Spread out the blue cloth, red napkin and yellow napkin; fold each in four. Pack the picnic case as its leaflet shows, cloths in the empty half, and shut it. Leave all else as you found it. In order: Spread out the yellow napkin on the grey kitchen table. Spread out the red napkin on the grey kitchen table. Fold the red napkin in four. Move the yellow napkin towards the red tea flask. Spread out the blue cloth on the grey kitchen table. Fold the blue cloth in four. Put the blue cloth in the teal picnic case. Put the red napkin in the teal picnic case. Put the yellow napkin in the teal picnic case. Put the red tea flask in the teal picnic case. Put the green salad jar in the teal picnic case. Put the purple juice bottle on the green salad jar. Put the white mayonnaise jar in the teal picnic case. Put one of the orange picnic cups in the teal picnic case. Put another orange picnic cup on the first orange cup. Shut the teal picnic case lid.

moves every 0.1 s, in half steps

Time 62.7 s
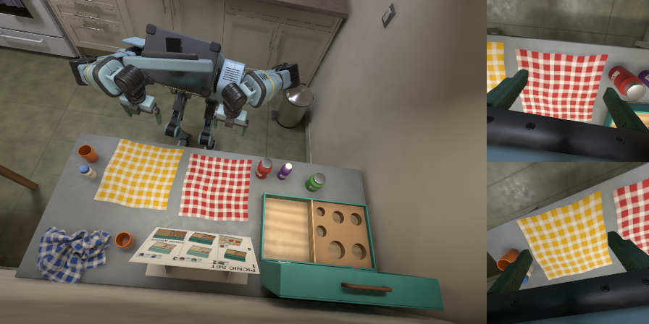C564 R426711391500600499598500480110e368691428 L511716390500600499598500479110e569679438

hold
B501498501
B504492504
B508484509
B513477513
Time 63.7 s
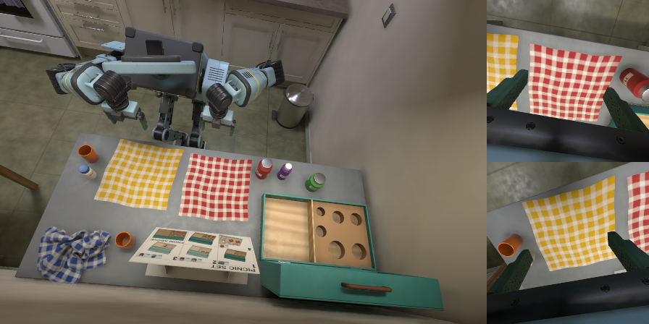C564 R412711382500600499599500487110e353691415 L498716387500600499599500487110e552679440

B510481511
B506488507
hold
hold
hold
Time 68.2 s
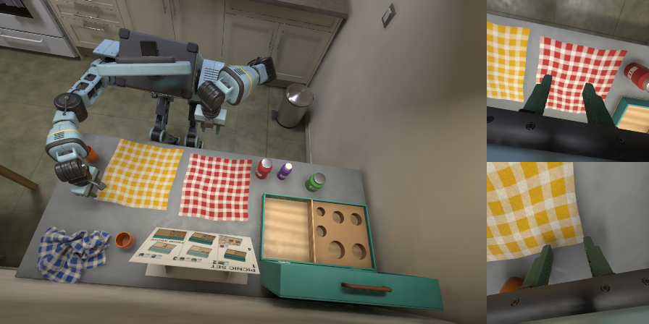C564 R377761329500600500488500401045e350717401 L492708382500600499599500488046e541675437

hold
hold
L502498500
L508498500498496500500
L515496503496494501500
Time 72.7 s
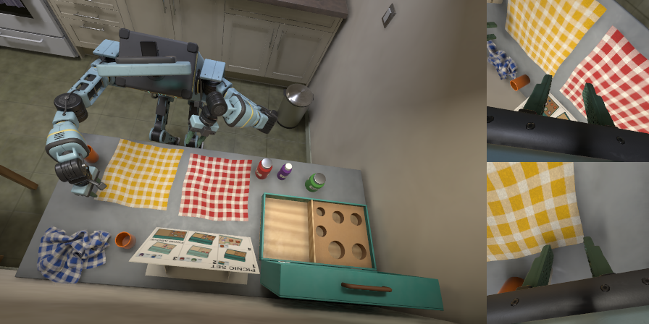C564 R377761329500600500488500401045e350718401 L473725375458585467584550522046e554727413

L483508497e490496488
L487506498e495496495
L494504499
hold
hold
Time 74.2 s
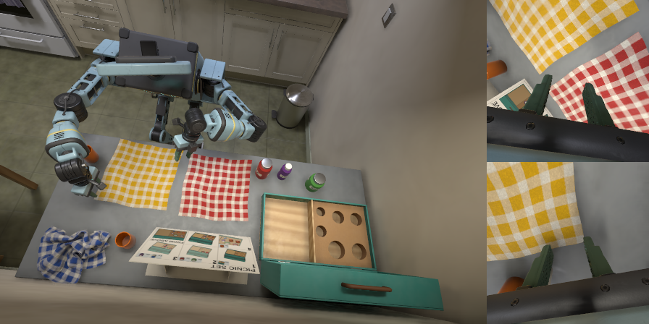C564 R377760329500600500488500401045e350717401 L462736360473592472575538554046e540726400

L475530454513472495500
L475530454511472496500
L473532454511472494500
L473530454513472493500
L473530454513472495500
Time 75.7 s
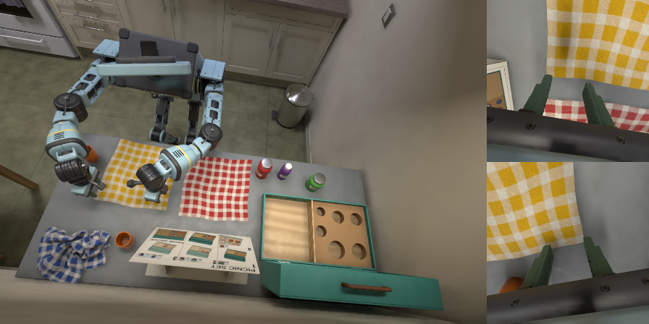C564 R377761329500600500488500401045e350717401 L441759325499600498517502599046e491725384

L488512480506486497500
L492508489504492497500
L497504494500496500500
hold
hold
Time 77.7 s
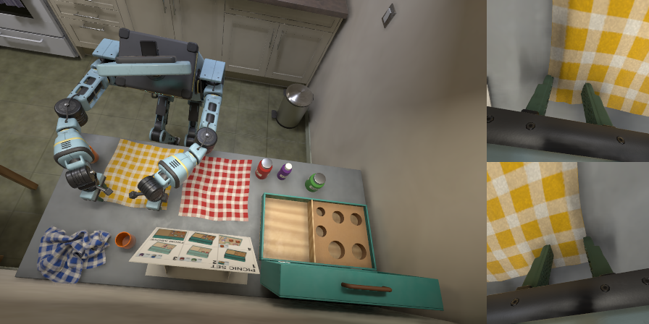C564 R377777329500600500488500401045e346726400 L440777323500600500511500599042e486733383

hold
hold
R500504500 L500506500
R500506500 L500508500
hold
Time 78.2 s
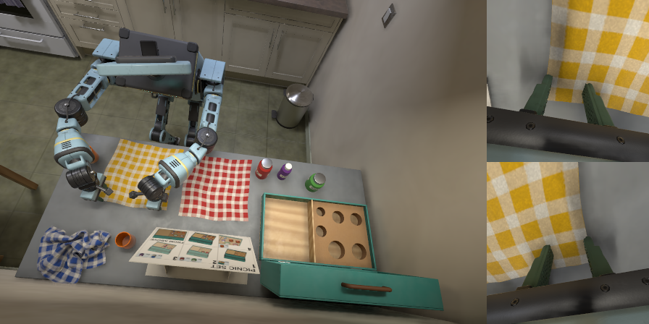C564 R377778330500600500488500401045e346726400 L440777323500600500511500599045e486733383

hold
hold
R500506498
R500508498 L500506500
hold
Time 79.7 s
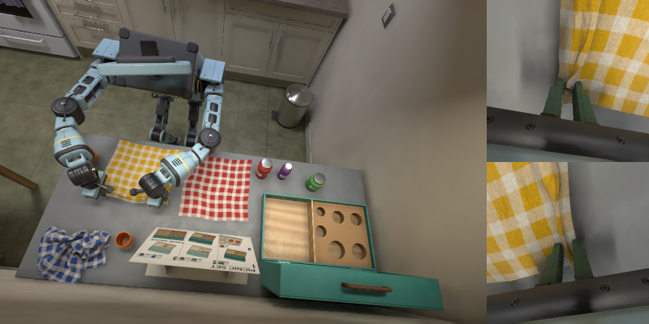C564 R377778332500600500488500401015e343726401 L440777326500600500511500599015e490734383

R500508508502500500493 L501506508502500500493
R501508508500500502493 L501506508502500500493
R501508508500500502495 L501506506
R501508508 L501506506500500500495
R499508506502500500500 L501506508
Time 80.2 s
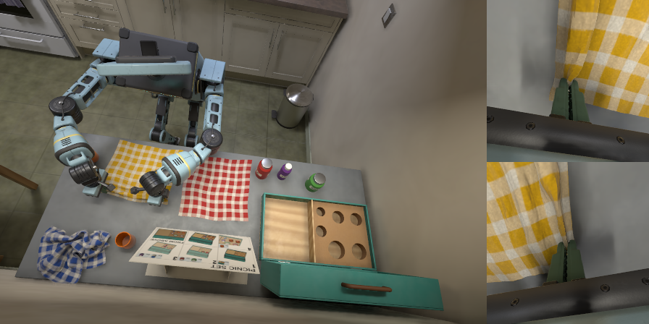C564 R377778334500600499488499401002e340725402 L440777327500600500511500599002e492734383

hold
hold
hold
R500504502 L502502502
R501486508498500500500 L501486506498500500500
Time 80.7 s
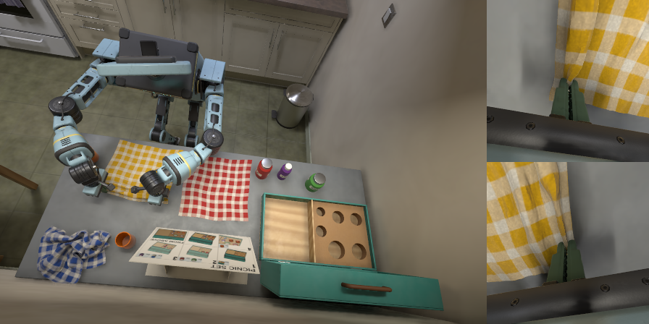C564 R377778335500600500488500401002e340725402 L440777328500600500511500599002e493735383

R501466514494500501500e478470510 L502466512494500501500
R501454518490500500500e470466514 L503452518492500500500
R504456520490500500500 L504454522492500500500
R504460522492500501500 L502460522490500502500
R502462522492500501500 L502464522492500501500
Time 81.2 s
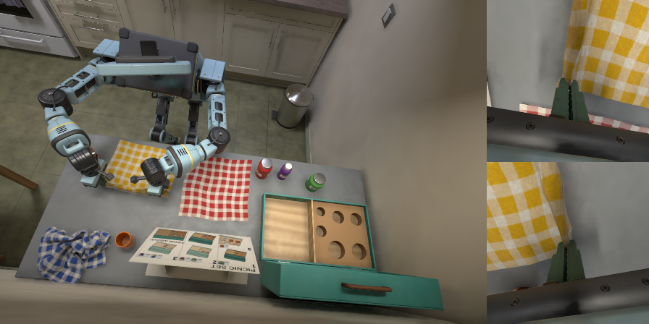C564 R378767340499600492488491401002e333719406 L441766333499600492511509599002e500731384

R503462524492500501500 L503464526492500501500
R503464528492500500500 L503464528492500501500
R506468529490500500500 L504466530490500502500
R506470529490500502500 L504468530492500501500e528478507
R504472532492500501500 L504472532492500500500e528470509
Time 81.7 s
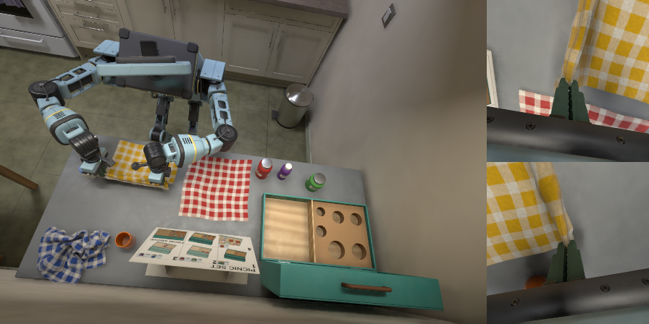C564 R379758348498598483488483402002e326713410 L442757341498599484511517598002e507727385

R504474534492500501500 L504474534492500501500e530476511
R505476536492500500500 L505478536492500501500
R505480536492500501500 L505482538492500501500
R505484536492500501500 L505484538492500500500
R505486538492500501500 L503486538492500500500
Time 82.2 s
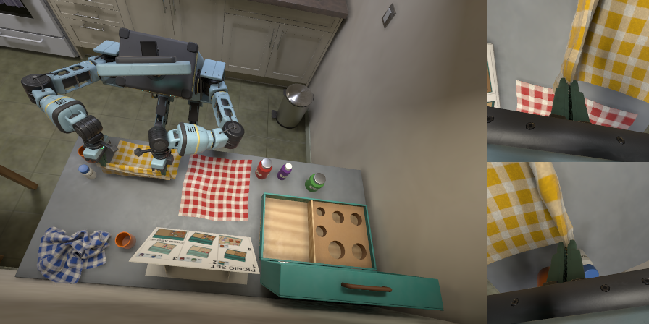C564 R380752357497597475488475404002e320710415 L444751351497597475511525596002e514723388

R505490538492500500500 L503490538492500501500
R505494536492500501500 L505492536492502501500
R504498522494500501500 L504496522
R501498508 L501500508498500500500
Re499492504
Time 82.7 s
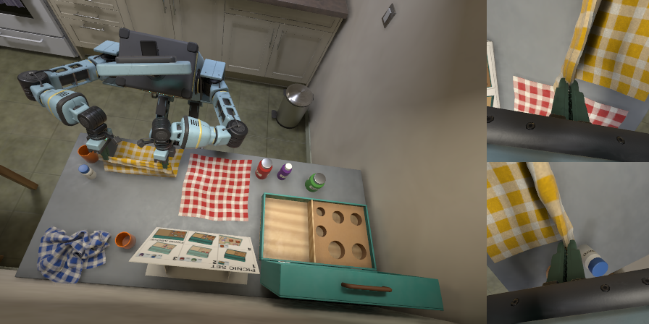C564 R381751364496595470488470405002e317708418 L444750357496595470511530595002e518722389

hold
R500500500
hold
hold
hold
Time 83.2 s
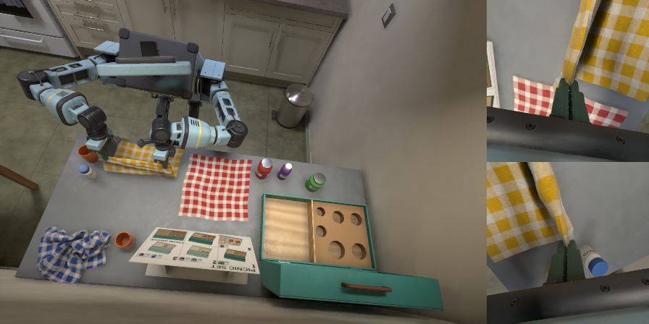C564 R381751363496595470488470405002e317707418 L444750357496595470511530595002e518722389

R503502516496500501500 L501500516496500501500
R504502532492500501500 L504500532492500501500e520484510
R505502540490500502500 L505502540492500501500e523474514
R505506540492500500500 L506506542492500501500e523484512
R505512536492500500500 L505512538492500501500e514496508
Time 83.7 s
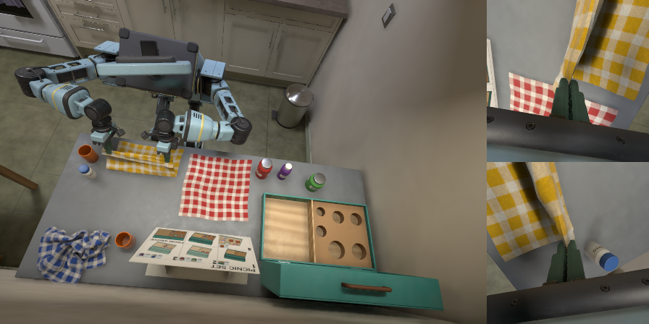C564 R382753372496593464489463408002e314707421 L445751366495593464511536593002e522719391

R505516536492500501500 L505516536492500500500
R505514536490500502500 L505516536492500500500
R505520536492500501500 L505520538492500501500
R504524534492500501500 L504524534492500501500
R504526532492500501500 L504526532492500501500
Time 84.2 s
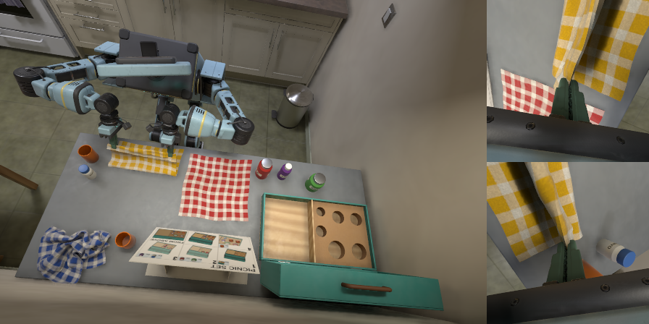C564 R384758381494590456489456411002e311708422 L447757375495590457510544589002e525721392

R504528530490500502500 L504528530492500501500
R503532528490500502500 L504530530490500500500
R505534526492500501500e501508494 L503534528490500500500
R504534524492500500500e503504495 L503534526492500501500
R504536522492500500500e503508493 L503536524492500501500
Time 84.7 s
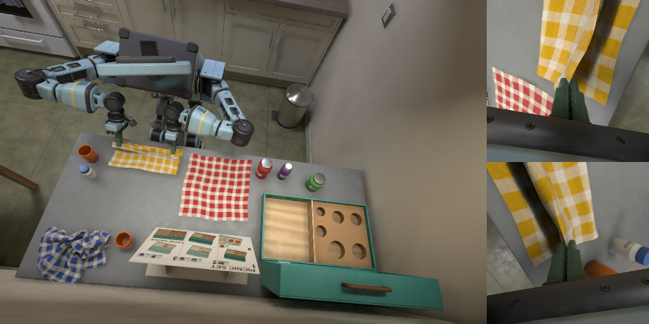C564 R385766388494586449489448415002e311710422 L448765382494586449510551585002e526724392

R502540522492500501500e506522487 L502538522492500501500
R501538518490500502500e510520486 L501536518492500501500
R502530510 L502530510494500499500
R503514504 L501516504
hold
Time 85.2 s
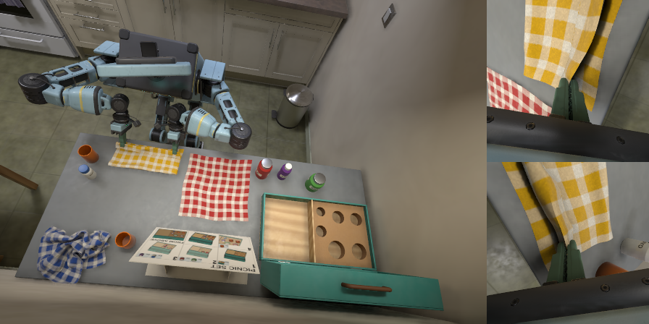C564 R385773392493583444490444418002e313714419 L448772385494583445510556582002e524729391

R500500500498500500500
hold
hold
hold
hold
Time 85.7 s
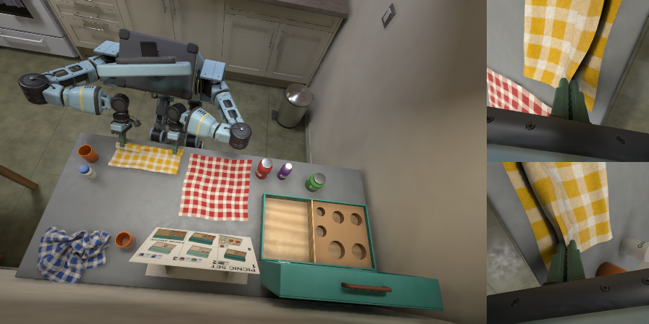C564 R385773392493582444490443418002e313714419 L448772385494583445510556583002e524729391

hold
hold
hold
hold
hold
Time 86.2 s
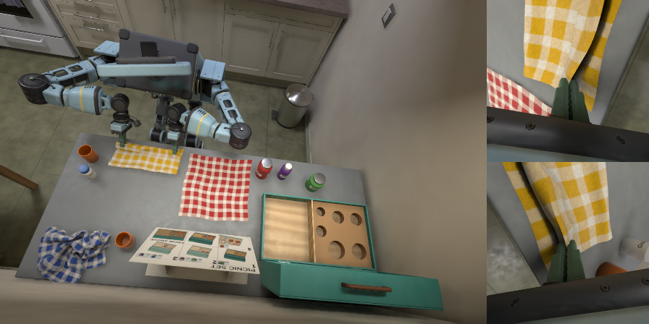C564 R385773391493582444490443418002e313714419 L448772385494583445510556583002e524729391

hold
hold
hold
hold
hold
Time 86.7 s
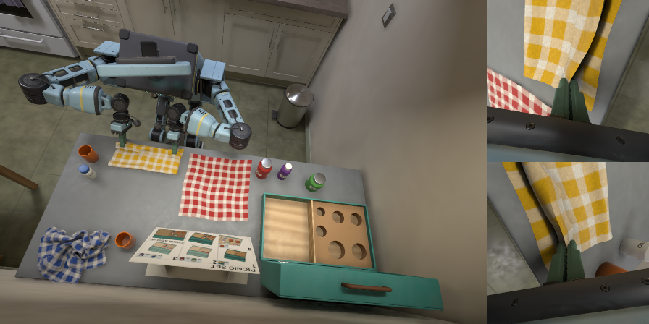C564 R385773391493582444490443418002e313714419 L448772385494583445510556583002e524729391

hold
hold
hold
hold
hold
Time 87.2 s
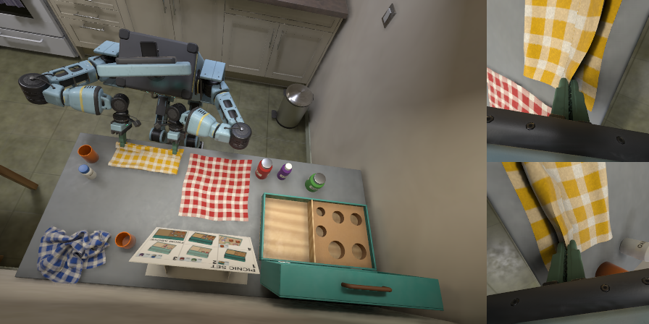C564 R385773391493582444490443418002e313714419 L448772385494583445510556583002e524729391

hold
hold
hold
hold
hold
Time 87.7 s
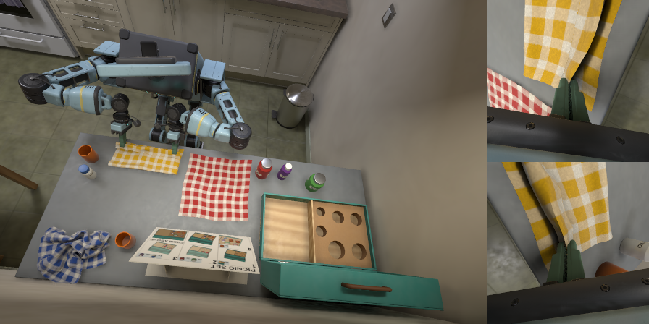C564 R385773391493582444490443418002e313714419 L448772385494583445510556583002e524729391

hold
hold
hold
R500494498504500499513 L499494496502500500513
R501488496508500500523 L497488494506500499523
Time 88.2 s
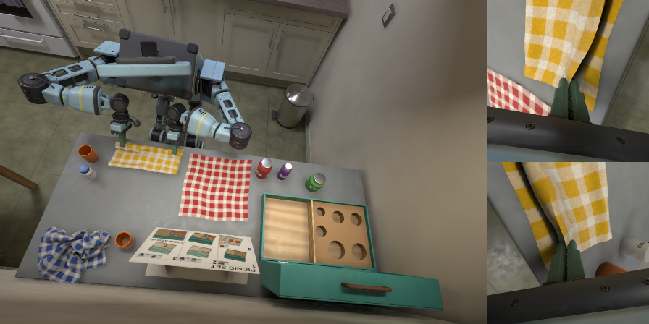C564 R385773391493583445490445417008e313714419 L448771385494584446510555583010e524729391

R502488498510500500500 L498486500510500500500
R503490504510500498514 L501490506510500500513
R500488510510500498500 L502488510510500498500
R501484514512500498505 L503484514514500497505
R504478520516500497500 L501478518516500499500
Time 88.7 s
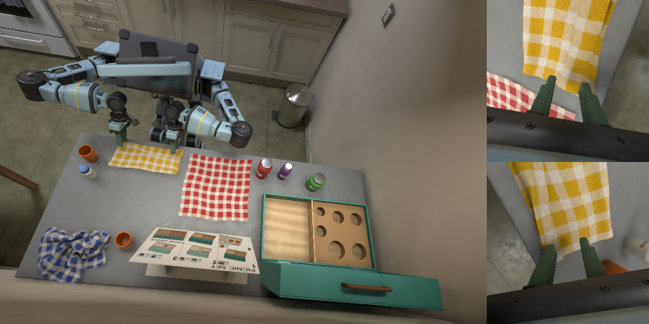C564 R386769393494589454489454412035e312712420 L448768387495589455510545589035e525726391

R504472522518500499505 L502474520518500499505
R501468518520500498500 L501468518518500499500e499474504
R501466514520500496505 L501466514518500497505
R501470506514500497500 L501470506514500497500
R500478502510500500500 L500478500512500498500
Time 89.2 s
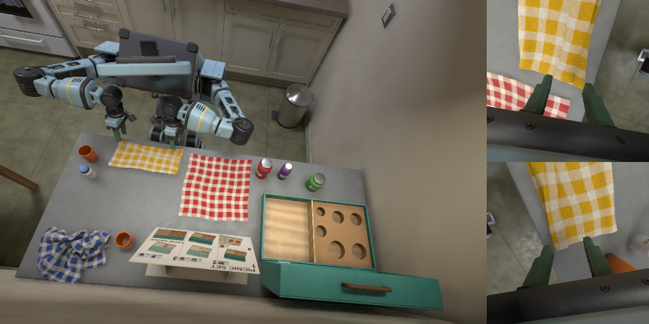C564 R386761397496595469489468406044e311708423 L448760391496595469511531594045e525721392

R500488500 L502486498
R500496500502500500500
R500500500
hold
R500500498500500500497 L500502500500500500497
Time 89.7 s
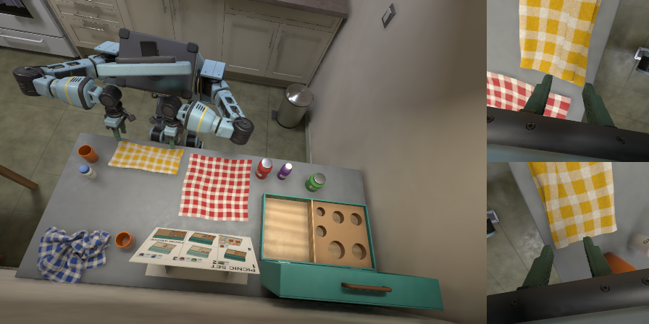C564 R386760397496595470489470405044e312707423 L448758391497596471511529595045e525720392

R498506498504500499500 L499508496504500501500
R498512498510500498494 L500514492508500500491
R497520496516500499500 L501522484516500499500
R495526497522500498493 L500528478520500498494
R495530497524500497500e497518494 L501532475522500498500
